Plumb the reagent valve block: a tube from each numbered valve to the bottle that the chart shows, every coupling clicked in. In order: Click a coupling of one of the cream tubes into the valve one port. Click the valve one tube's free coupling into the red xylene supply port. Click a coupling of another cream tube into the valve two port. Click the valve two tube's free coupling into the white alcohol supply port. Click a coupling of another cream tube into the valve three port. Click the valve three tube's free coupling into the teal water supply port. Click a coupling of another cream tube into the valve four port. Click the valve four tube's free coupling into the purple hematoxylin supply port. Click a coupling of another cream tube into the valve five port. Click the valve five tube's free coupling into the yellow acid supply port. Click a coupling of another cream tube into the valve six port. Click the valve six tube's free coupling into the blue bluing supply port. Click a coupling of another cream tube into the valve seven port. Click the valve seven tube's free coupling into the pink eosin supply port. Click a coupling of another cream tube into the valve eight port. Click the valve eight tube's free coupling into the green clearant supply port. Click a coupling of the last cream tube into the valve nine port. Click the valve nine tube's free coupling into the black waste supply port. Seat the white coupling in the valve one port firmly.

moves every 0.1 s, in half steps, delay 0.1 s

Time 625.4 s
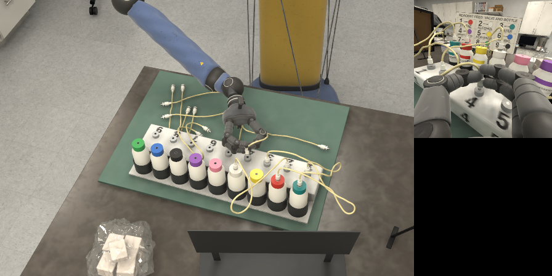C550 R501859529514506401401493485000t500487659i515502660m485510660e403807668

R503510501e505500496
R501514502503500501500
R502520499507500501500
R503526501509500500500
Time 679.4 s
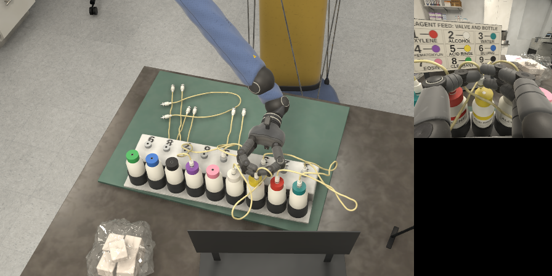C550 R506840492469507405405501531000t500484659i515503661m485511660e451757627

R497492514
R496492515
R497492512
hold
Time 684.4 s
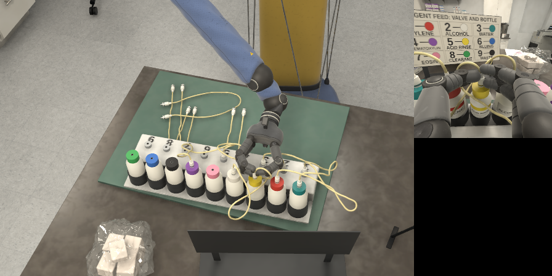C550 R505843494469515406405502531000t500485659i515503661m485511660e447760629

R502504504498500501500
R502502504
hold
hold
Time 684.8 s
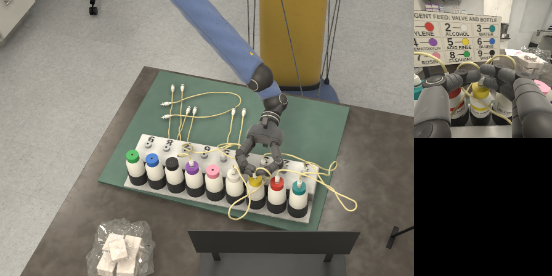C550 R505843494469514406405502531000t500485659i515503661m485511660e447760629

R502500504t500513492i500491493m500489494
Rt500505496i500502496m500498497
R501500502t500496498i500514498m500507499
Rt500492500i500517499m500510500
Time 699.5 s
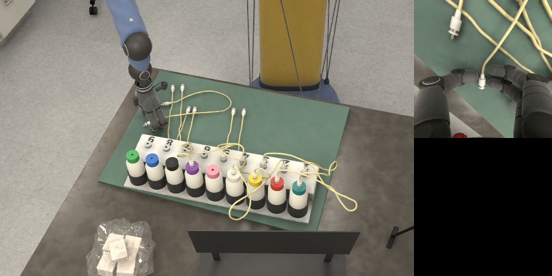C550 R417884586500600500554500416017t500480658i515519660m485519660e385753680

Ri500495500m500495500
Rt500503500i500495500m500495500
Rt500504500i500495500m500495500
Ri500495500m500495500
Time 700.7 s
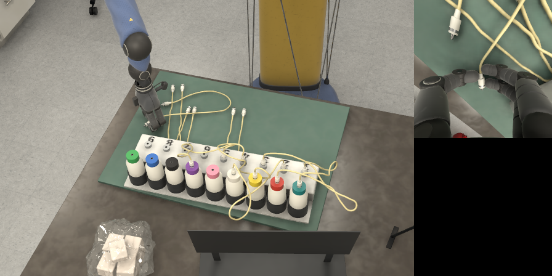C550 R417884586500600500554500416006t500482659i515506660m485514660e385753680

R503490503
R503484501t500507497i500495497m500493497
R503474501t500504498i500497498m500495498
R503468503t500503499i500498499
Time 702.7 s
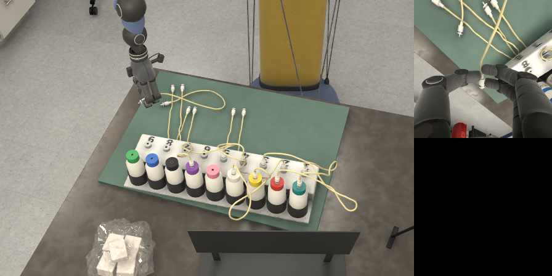C550 R418851584501599483550485415002t500485658i515506660m485514661e378741693

R522470486468536486500t500508496i500493496m500491496
R524476485470540480500t500510495i500492495m500490495
R527480482472540475500t500511494i500491494m500489494
R529484481473538473500t500512493i500490494m500488494
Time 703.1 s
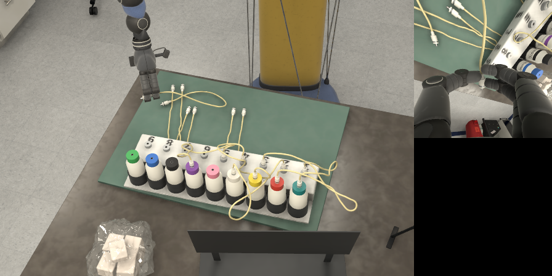C550 R423845580504592461522461411001t500486658i515505660m485513661e371746707

R531486480472538471500t500513492i500489493m500487493e482530543
R532490479473538468500e484528539
R536494478474536465500
R535498476474534465500
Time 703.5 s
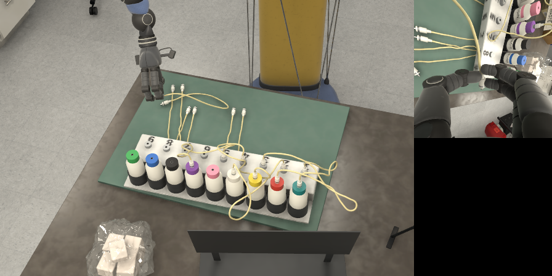C550 R431843573509579440481442421000t500486658i515504660m485513660e367753716

R538498472473534464500
R541500474474534461500
R541502474474532461500
R542506471474530461500e499536498
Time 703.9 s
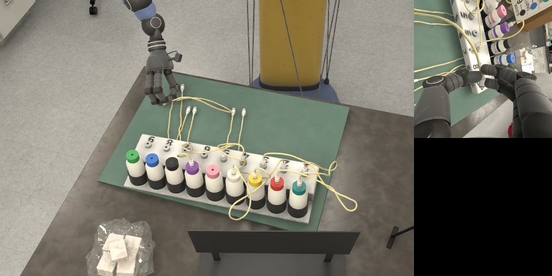C550 R438842567511566426450439438000t500486657i515504660m485513660e366758718

R544508470474528459500
R542510471474528459500
R540514472474526459500e509544476
R541514469471524458500e515552465
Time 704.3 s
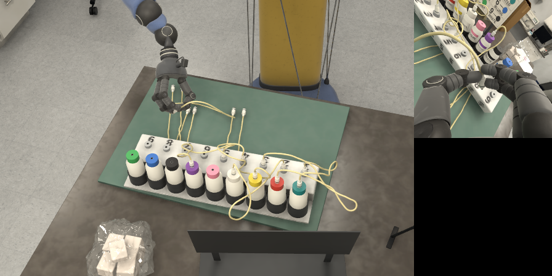C550 R448844559511546412419452465000t500486657i515504660m485513660e368768714

R541516469471524458500e519562459
R539520470471524458500e526570449
R537520469469522459500e534576442
R537522469469520459500e540580437
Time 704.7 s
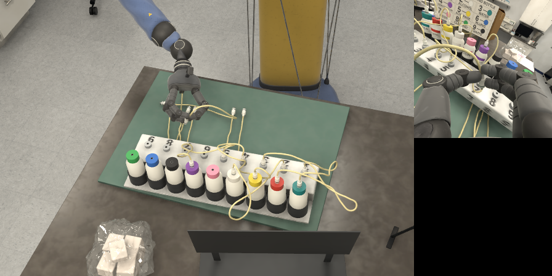C550 R455847552506528404405473486000t500486657i515504660m485513660e371777706

R536526467471518458500
R538530462474514459500
R537532454478510470500
R531532447486506482500e555558437
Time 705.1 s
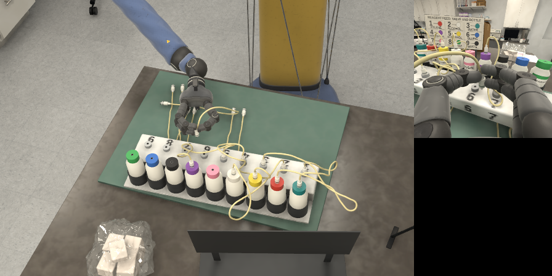C550 R462852543500509400400503500000t500487657i515504660m485513660e381794693

R520526452492504492500e542534451
R512514462t500511494i500491494m500488494e528520468
R507506482t500510495i500492495m500489495
R503500497t500509496i500493495m500490495
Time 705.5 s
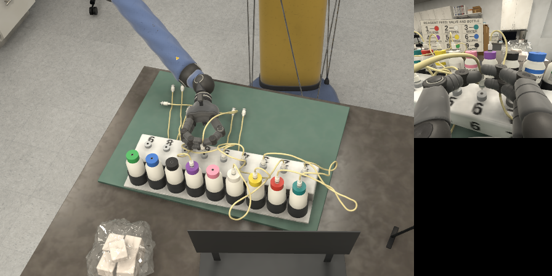C550 R465857533498504400400508502000t500486657i515504660m485513661e389802683

Rt500507497i500494496m500491496
Rt500505498i500495497m500492497
hold
Rt500506497
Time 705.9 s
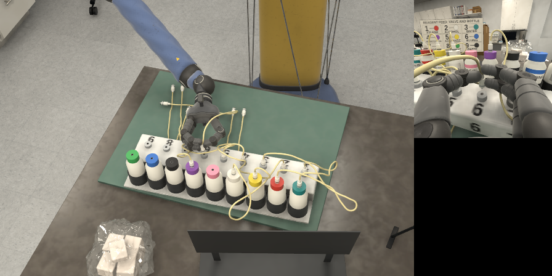C550 R465857533498504400400508502001t500486658i515505660m485513661e390802682

R503498501
R503498501
R503498501
Rt500507496i500494496m500492495
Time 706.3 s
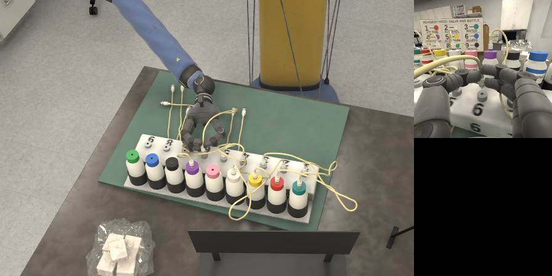C550 R465857533498504400400508502001t500486658i515505661m485513662e390802682

Rt500508496
Ri500493496m500491495
hold
hold
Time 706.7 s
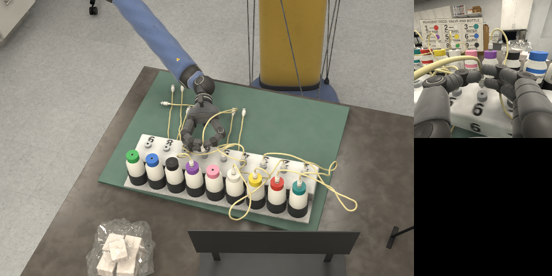C550 R465857533498504400400508502001t500486658i515505660m485513661e390802682

hold
Rt500509495
Ri500493495m500491495
Ri500492495
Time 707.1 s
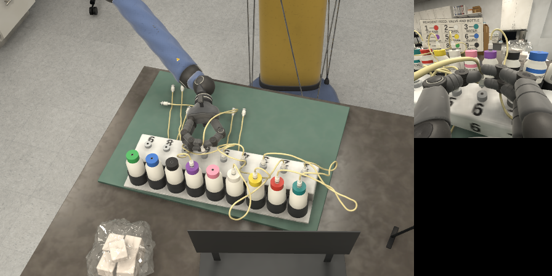C550 R465857533498504400400508502001t500486658i515505660m485513661e390802682

Rt500510495m500490495
hold
R503496503503500501500
R504498505512500502500t500511494i500491495e488500518
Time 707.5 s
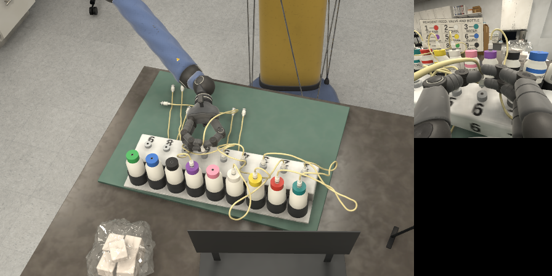C550 R465857533498505400400507502000t500486659i515505660m485513661e390802682

R503500507520500502500m500489495e480500530
R502502510523500503500t500512493i500490494m500488494e480498530
R501498508519500505500t500513492i500490493m500487493e483500527
R502502506t500514492i500489493m500486493e493512518
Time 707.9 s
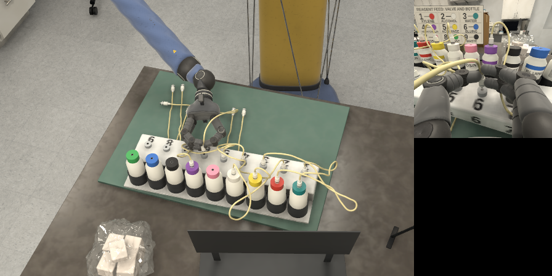C550 R466858534498518402400505503000t500486659i515504661m485513661e387802687

R502506499504500500500e498518512
R502506495e503520507
R502506495i500488492e505522507
R502510499e505522507
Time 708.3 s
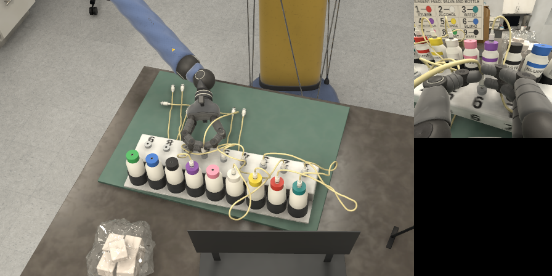C550 R466860533498521402400505504000t500486659i515505661m485513661e387806689

R503516501502498499500e505522507
R502520499506498499500e503520507
R502526499509500500500e503520507
R503528501e505524507
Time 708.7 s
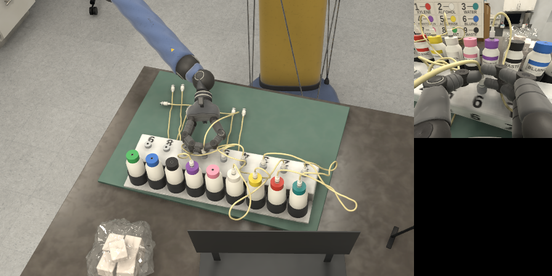C550 R466862533498525403400505503000t500486658i515504661m485513661e387810691

R503524501e507524506
hold
R501520502
R501512502498500501500e503516507
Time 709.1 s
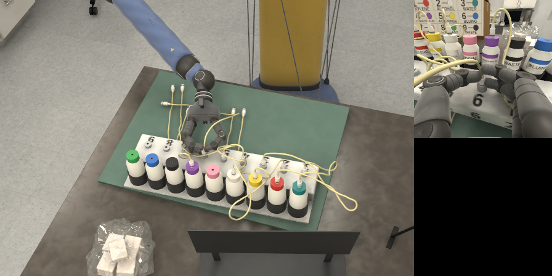C550 R466862533498525403400505503000t500486658i515504661m485513661e388812692

R501504502e502520510
R501504502498500501500
hold
hold
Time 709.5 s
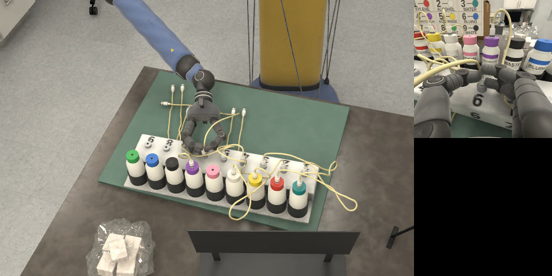C550 R466862533498524403400505503000t500486658i515504661m485513661e388814693

R503502501498500501500i500490493m500487493
Rt500507495i500498495m500493495
R501500502t500497498i500510498m500503498
Rt500491500i500516499m500508499
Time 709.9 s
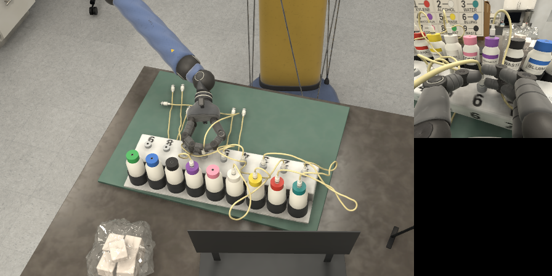C550 R466862533498524403400505503001t500486658i515506660m485513660e388814693

Rt500491501i500515500m500509500
Rt500491502m500509501
Rt500497501i500504501m500507501
hold
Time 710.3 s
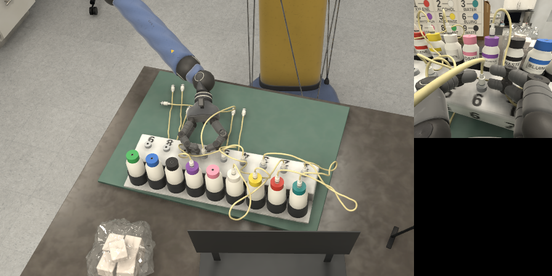C550 R466863533498524403400505503023t500476659i515522660m485521659e388814693

Rt500501500
R503498501t500501500i500499500m500502501
R503496512t500499500i500501500m500504501
R503494531
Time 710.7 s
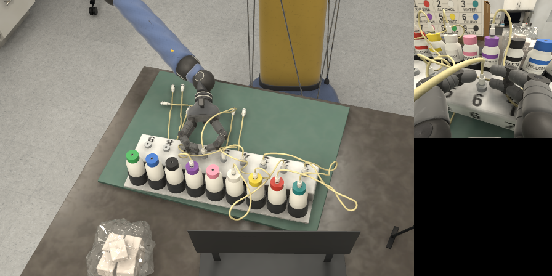C550 R466862533498524403400505503024t500477659i515522660m485524660e388814693

R500490550
R500482565m500501500e474486540
R494474577502496510500m500497500e464466546
R488468582508490529500e454446555
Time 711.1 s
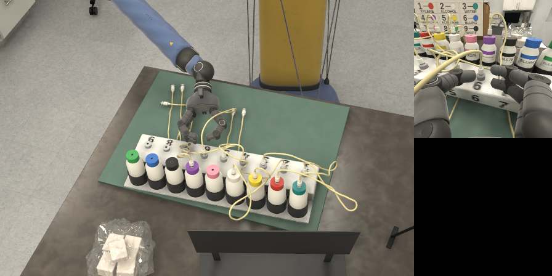C550 R465859548498525403400502502027t500475659i515523660m485526661e381810703

R481466576516482547500
R481470561526474559500
R481472547531468561500
R480474539531466556500e471416524
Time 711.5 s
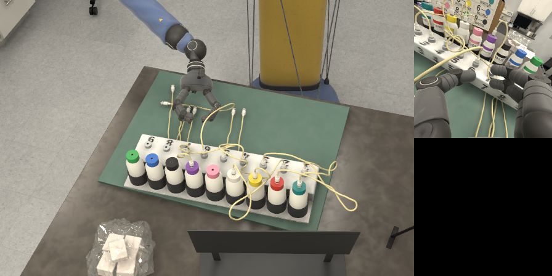C550 R461854560501537407406468486026t500475659i515523660m485524661e374799711

R478474540532464554500
R474474542535462555500
R471474543535458555500
R470474541534456553500
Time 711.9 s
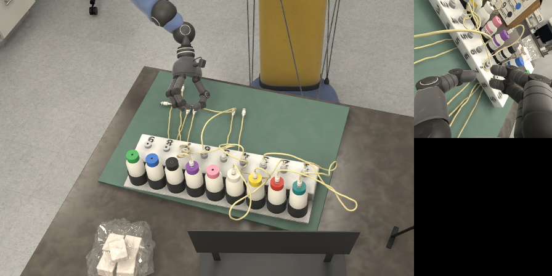C550 R455850570506558418435440453026t500475659i515523660m485524661e369783715

R468474542534454553500
R467476540535450550500e502450480
R467478540536450548500e505452472
R466478543537452540500e510458467
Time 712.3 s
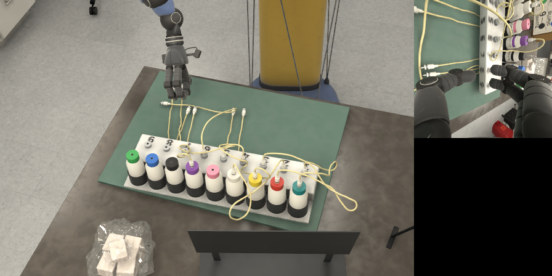C550 R447846579506577436482438424026t500475659i515523660m485524661e368773714

R463480545542458532500
R459482546546474521500
R462484543547490512500
R469488533540498507500
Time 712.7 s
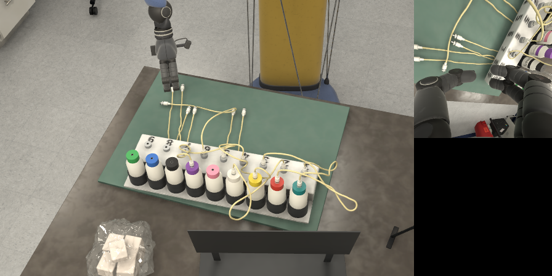C550 R438844590503593463515463408026t500475659i515523660m485524661e370765708

R478492525533502505500
R484494522528502503500
R478496525528502503500e516420471
R463506540529502502500e515410480
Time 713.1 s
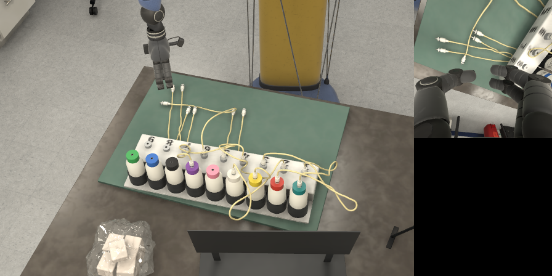C550 R433843596501599484515484402026t500475659i515523660m485524661e373760700

R451522554529502502500e510422493
R457542547518502501500e504452505
R478552529e501478506
R491548515e502492499
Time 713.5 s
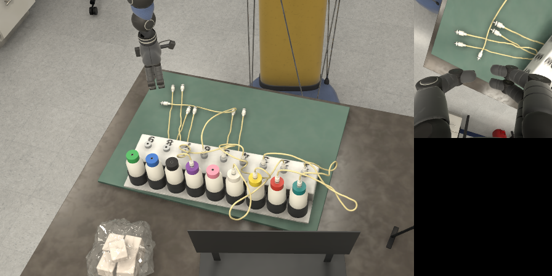C550 R424850605500600500514500401026t500475659i515523660m485524661e375744699

R500534504e501500497
R503516503
R503502503
hold
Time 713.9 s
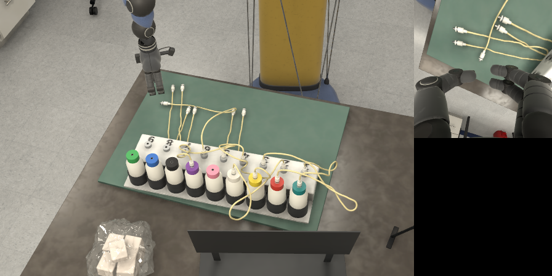C550 R423857606500600500514500401026t500475659i515523660m485524661e375743699

hold
hold
R512512503498502501500
R524526505
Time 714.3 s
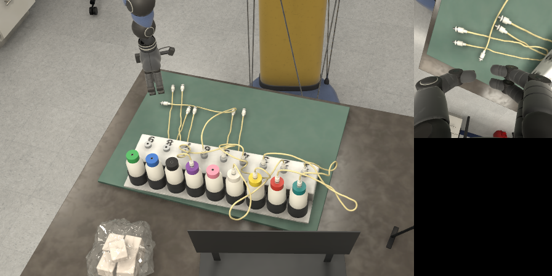C550 R423857606500600499514499401026t500475659i515523660m485524661e375743699

R528538505496504502500
R528546503493506503500
R527552506492504501500
R522552506494504501500e498524496
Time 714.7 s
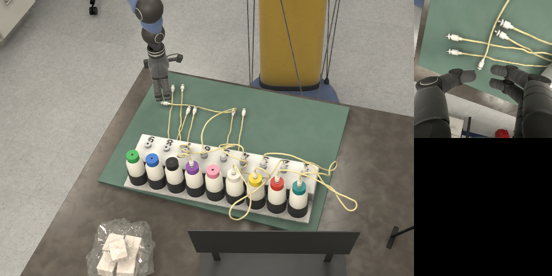C550 R430869607499600496511496401026t500475659i515523660m485524661e376749696

R515546504e501516493
R510538502496502502500
R505532502
R502526504
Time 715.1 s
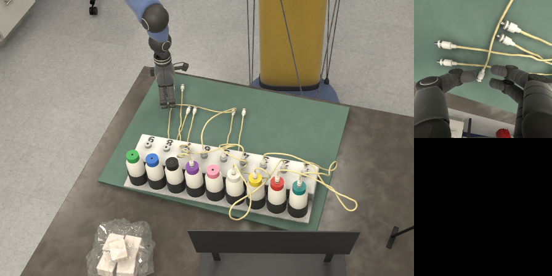C550 R432878607497600494509494401026t500475659i515523660m485524661e376751694

R502520504
R501516502t500504500i500495500m500495500
R503510501
R503506501t500504500i500494500m500494500
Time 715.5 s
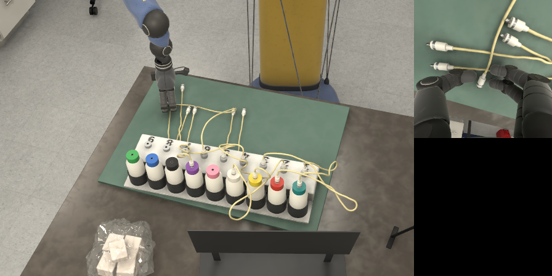C550 R431883607498600494509494401022t500477659i515521661m485522661e377754694

R503502501t500503500i500494500m500494500
Rt500503500i500494499m500494499
Rt500503500i500494499m500494499
Rt500504500i500494500m500495500
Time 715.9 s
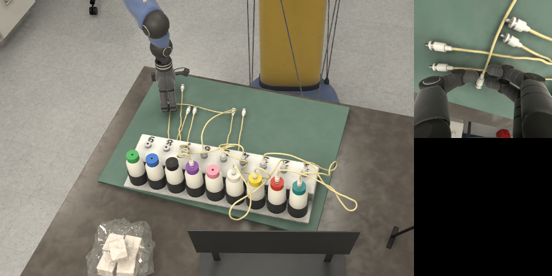C550 R432884607498600493509494401012t500480658i515515660m485514660e377754693

Rt500504500i500494500m500495500
Rt500499500i500499499m500495500
Rt500500499i500498499m500499500
R502498506t500504498i500496498m500497498
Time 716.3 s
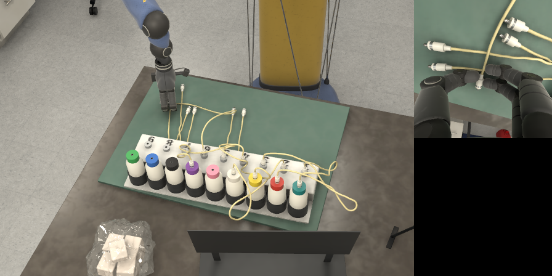C550 R432884607498600493509494401007t500482658i515513661m485510660e377754693

Rt500508497i500493497m500495497
Rt500510496i500491496m500493496
Rm500493496
Rm500492496
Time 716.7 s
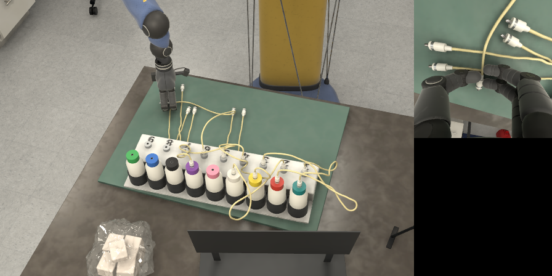C550 R432884607498600493509494401001t500485657i515509659m485510660e377754694

Rt500507496i500494497
R501496502t500508496
R501490502i500494497
R503484501m500491496
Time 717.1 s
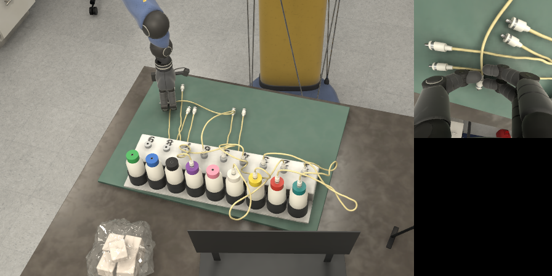C550 R431883607498600493509494401000t500486657i515508659m485510660e376754694

R503476501
R503468501e498486505
R503458501e497480508
R503456501
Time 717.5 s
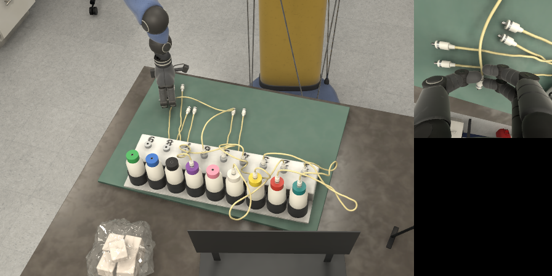C550 R432878607498600493509493401000t500486657i515508659m485510660e376752695

R503472503
hold
hold
hold
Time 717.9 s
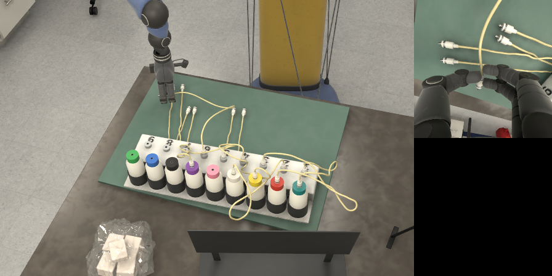C550 R432874607498600493509493401000t500486657i515508659m485510660e376750696

R501496502
hold
hold
hold
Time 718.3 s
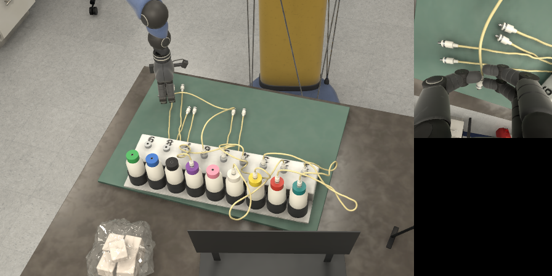C550 R431874607498600493509494401000t500486657i515508660m485510660e376750696

hold
hold
hold
R503476501
R503454501t500511494i500491495m500488494
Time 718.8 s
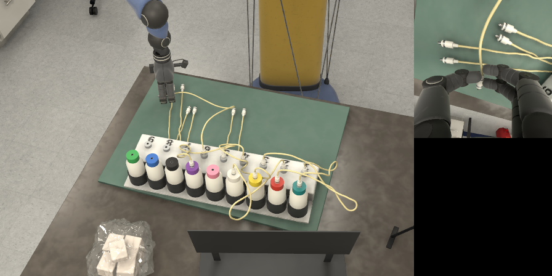C550 R431874607498600493509494401000t500486657i515508660m485510660e376750696

R504434500t500512493i500490494m500487493
R505420496497504499500t500512493e496474515
R507408486488514498500t500512493e491470526
R508402479480524500500e489476531
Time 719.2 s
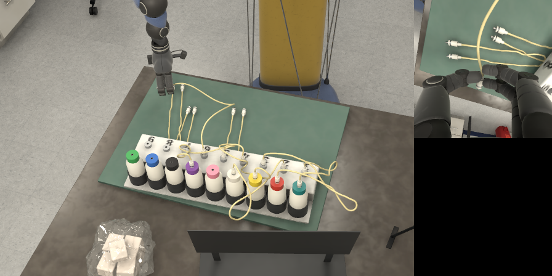C550 R432861606498600492507492401000t500487657i515506659m485510660e375745699

R506414473472532497500e483490542
R505430467466536493500
R504442459465536489500
R503450453465536485500
